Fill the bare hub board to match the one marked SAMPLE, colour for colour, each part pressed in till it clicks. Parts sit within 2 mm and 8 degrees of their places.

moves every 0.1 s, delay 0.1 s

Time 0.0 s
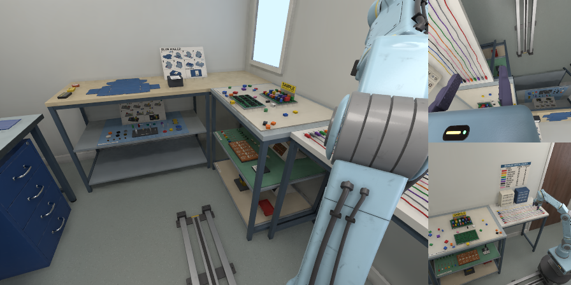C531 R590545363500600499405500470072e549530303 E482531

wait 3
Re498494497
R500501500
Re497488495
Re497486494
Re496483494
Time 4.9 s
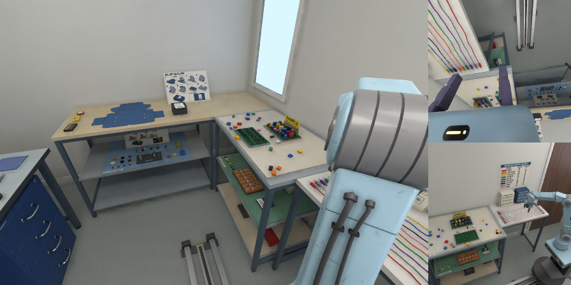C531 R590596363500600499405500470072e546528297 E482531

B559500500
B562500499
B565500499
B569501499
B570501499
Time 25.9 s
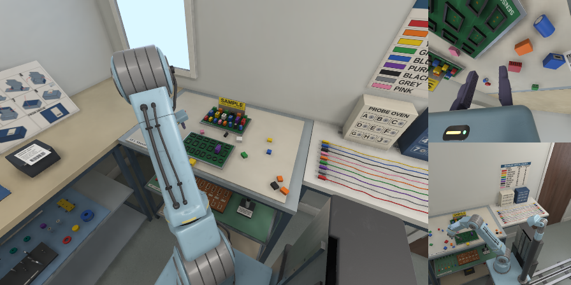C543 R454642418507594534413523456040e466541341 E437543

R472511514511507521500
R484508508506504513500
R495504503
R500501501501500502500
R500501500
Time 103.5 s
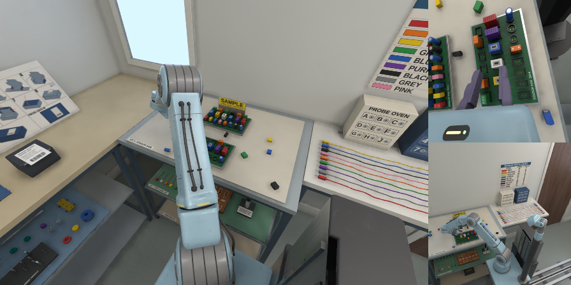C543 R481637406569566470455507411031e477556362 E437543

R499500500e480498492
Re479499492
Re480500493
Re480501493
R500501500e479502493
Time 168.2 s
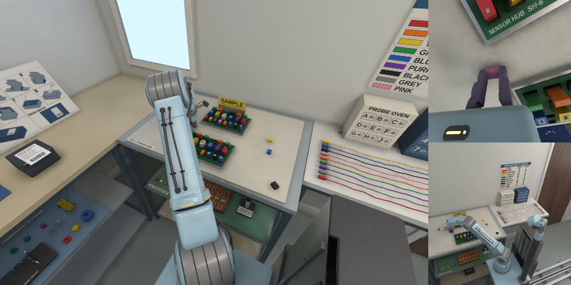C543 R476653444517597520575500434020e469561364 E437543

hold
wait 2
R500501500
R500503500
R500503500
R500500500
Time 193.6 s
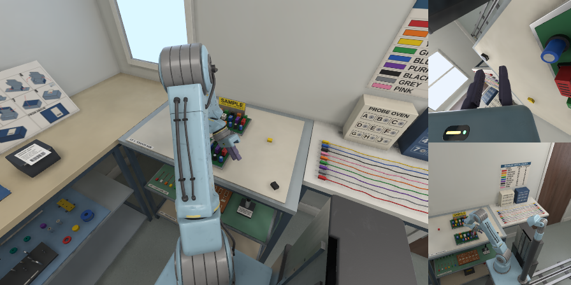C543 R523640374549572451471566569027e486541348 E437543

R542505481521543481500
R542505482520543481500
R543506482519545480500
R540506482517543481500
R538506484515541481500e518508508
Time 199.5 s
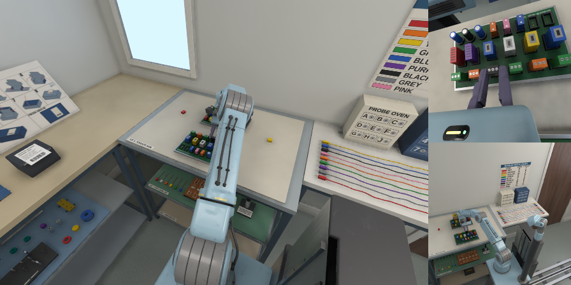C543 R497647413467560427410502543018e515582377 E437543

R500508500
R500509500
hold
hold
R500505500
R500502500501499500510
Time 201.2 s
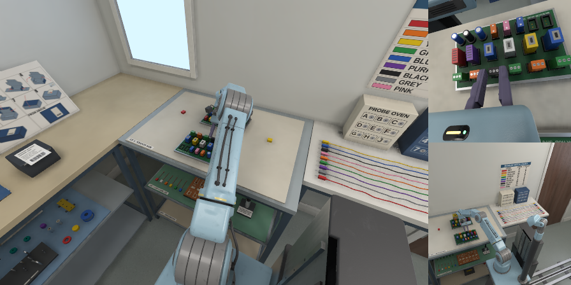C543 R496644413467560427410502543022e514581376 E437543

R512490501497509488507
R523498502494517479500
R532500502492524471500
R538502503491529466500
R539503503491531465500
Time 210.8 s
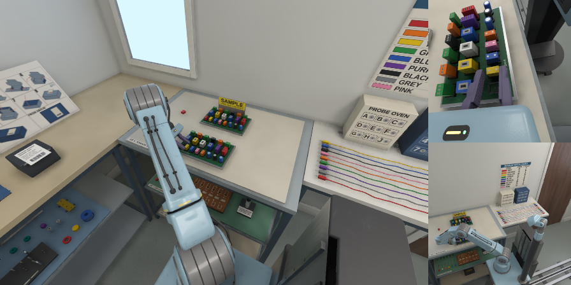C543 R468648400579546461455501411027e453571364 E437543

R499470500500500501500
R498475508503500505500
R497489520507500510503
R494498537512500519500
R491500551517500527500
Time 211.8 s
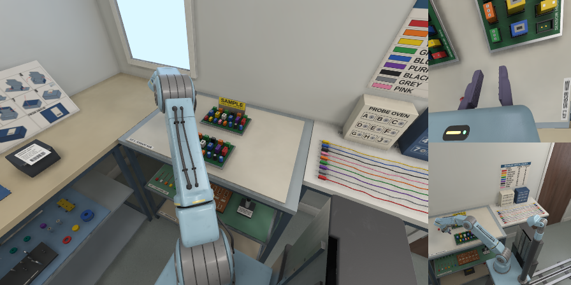C543 R462639434531595490452506412030e475565368 E437543

R490508564519502536500
R491509563519503536500
R492509559517502534500
R495509545513502526500
R497509529509502517500
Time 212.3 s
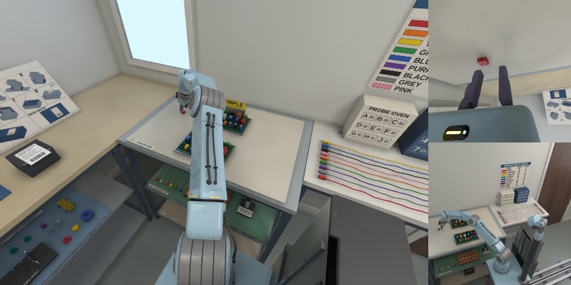C543 R456643467468592522447502415030e495582379 E437543

R498505513505501509500
hold
hold
R499500500
hold
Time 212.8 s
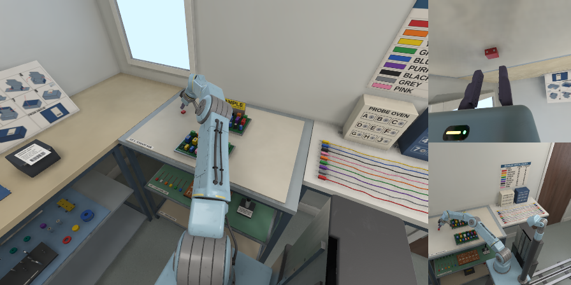C543 R455646475454584530446500416030e499590382 E437543

hold
hold
R500507500500499500500
R499514499500498500500
R499516500500498500500
R500513500
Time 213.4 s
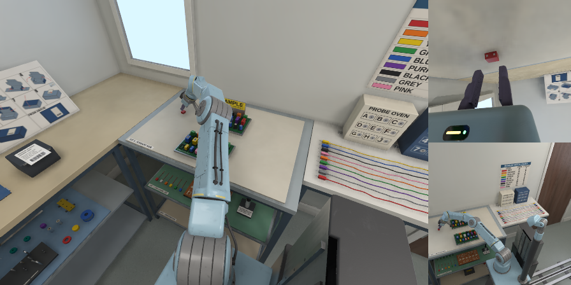C543 R455649475454584529447500415030e499592382 E437543

R500512500
R500511500500500500470
R500506501
R501501501
hold
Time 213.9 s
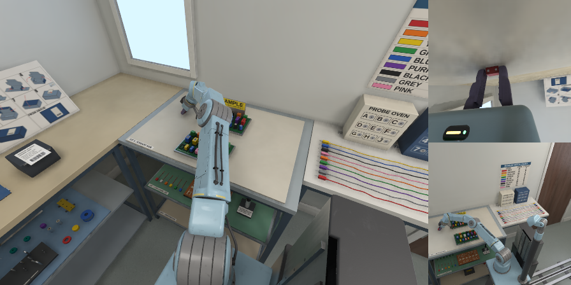C543 R455655475454584529448500415021e499595383 E437543

hold
hold
R500488500
R500477498500500499500
R500477489497500494500
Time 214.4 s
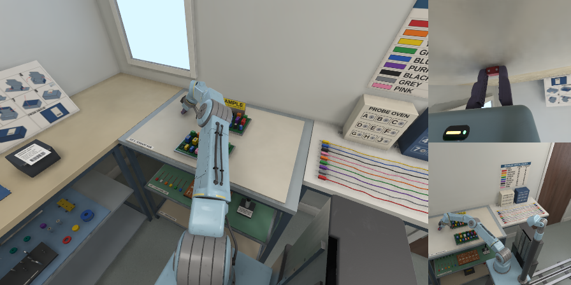C543 R455653475454584529448500415020e499594383 E437543

R501487477493499487500
R501490458488498476500
R503490439483498466500
R506491429480498461500e456457476
R508492426478498458500e451469477
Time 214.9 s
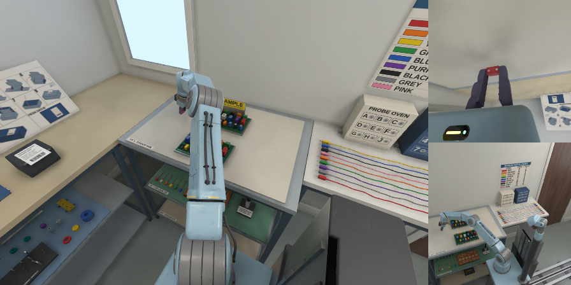C543 R456644458483598513450503414020e489575376 E437543

R508493424476497457500
R507494426476497458500
R507496427476498459500
R506497433478499463500
R504501449483500471500
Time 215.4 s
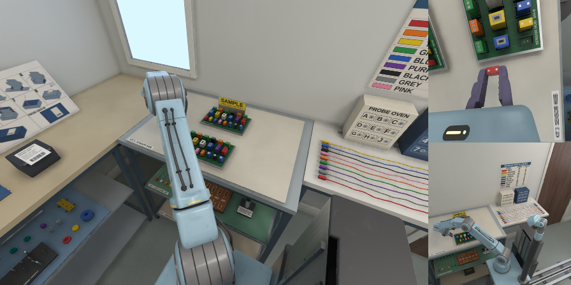C543 R461640419554580475455503411020e463564364 E437543

R503505467489500481500
R502510485494500491500
R500512494
R499508499
R500503500
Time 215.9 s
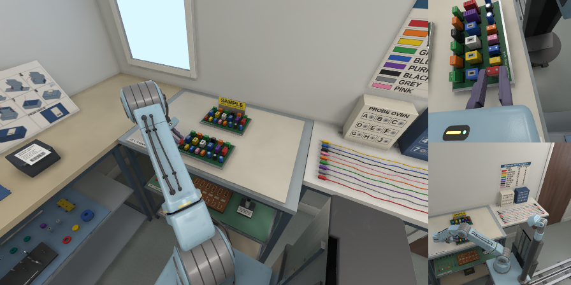C543 R462643403575555463456500410020e452568362 E437543

hold
hold
hold
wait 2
R500504500500500499500
R500508500
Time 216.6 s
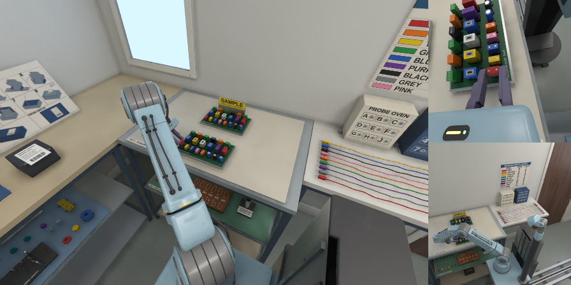C543 R462644403575555463456500410020e452569362 E437543

R500508500
R500506499
R500506499
R500507500e503504504
R500509500
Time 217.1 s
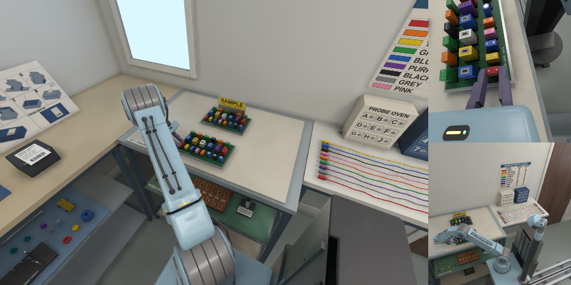C543 R462648403576554463456501410020e451571363 E437543

R500509500
hold
R500509500
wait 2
R500505500
R500502499499500502510
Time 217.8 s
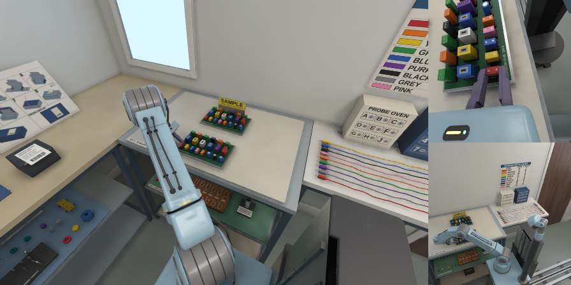C543 R462648403576553463456502410020e451572364 E437543

R500501499499500501506
hold
hold
R500500500500500501500
hold
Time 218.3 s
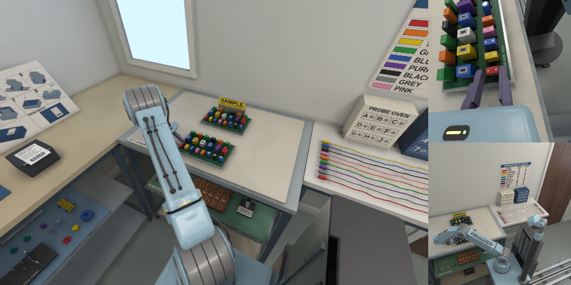C543 R462648403576554463456500410027e452571364 E437543

hold
R499497499
R499491498
R499479498
R501469498
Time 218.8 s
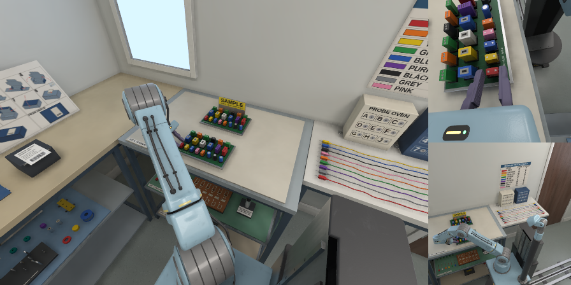C543 R462646402576554463456500410027e452570363 E437543

R504467495
R509470489500500499540
R517470481500500499540
R522469475500500500540
R520478478500500500530
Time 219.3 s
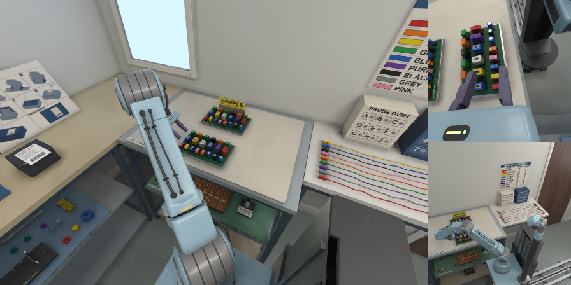C543 R468629396576554463456501410048e455557355 E437543

R512492485
R506499494
R502500498
hold
hold
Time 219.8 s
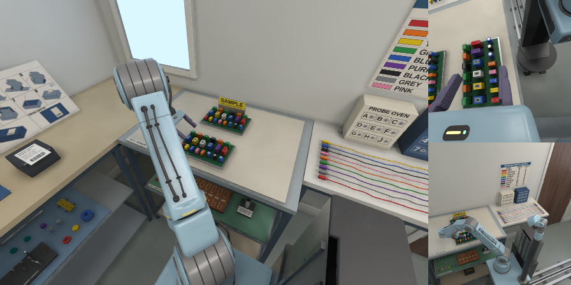C543 R472625390576554463456501410071e460549349 E437543

R500500500
hold
hold
hold
hold
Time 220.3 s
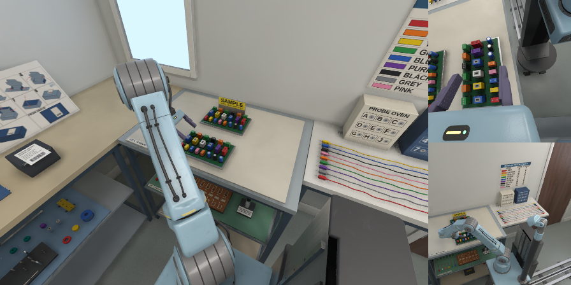C543 R472625390576554463456501410071e459549349 E437543

hold
hold
hold
hold
hold
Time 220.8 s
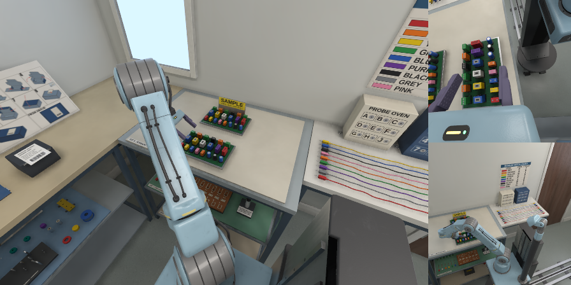C543 R472625390576554463456501410071e459549349 E437543

done
